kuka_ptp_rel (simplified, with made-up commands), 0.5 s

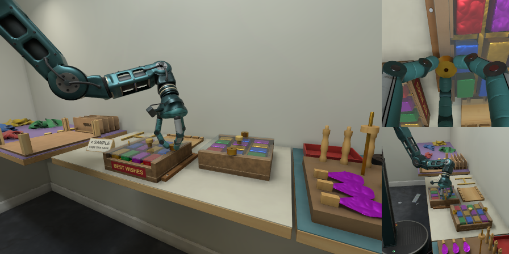R joints 42 26 78 -40 -97 -102, 370 -351 85, 0 0 -100, 60 80 0, 24, tips 0 -19 152, 18 11 152, -18 10 152. Torso joints 747. Base. Camera -111 -645 261, 88 42 -21, 42 -91 -4

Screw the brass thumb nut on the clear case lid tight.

PTP_REL {A1 -0.08, A2 0.13, A3 -0.28, A4 -0.12, A5 -0.72, A6 1.37}
GRIP(31.6)
SET_thumb({thumb_x 0.0, thumb_y -13.5, thumb_z 5.5})
SET_index({index_x 18.0, index_y 9.8, index_z 7.0})
SET_middle({middle_x -16.8, middle_y 9.4, middle_z 7.0})
